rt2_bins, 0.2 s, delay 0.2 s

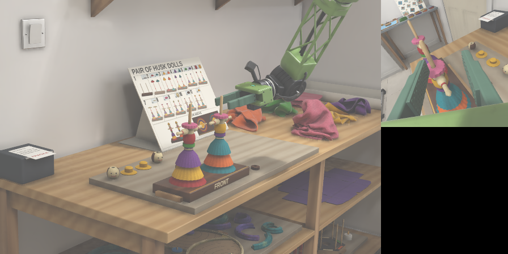R 1032 -24 1024, 36 92 -19, 93 -37 -3, 50. Camera 95 1469 1389, 56 -80 -24, -81 -58 3

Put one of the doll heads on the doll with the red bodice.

0 161 131 119 103 141 115 133
